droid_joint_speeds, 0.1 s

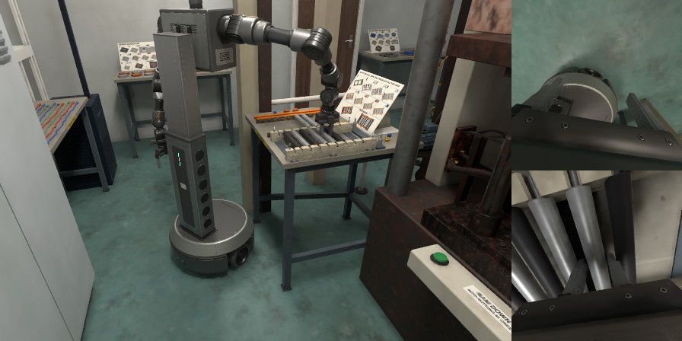R joints 59 83 -106 91 -44 -5 -138, 288 -627 910, -1 0 -100, 82 -57 0, 36. L joints 1 29 -122 45 15 -18 -146, -20 385 562, 0 0 -100, 98 17 0, 110. Torso joints 925. Base. Camera -1109 -1338 1549, 67 57 -48, 64 -77 -2

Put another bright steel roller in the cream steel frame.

[0.23, 0.03, 0.25, 0.32, -0.50, -0.14, 0.26, 0.67, 0.02, 0.01, 0.00, 0.04, -0.01, -0.02, 0.00, 0.00, -0.002, 0.000, 0.000, 0.00]
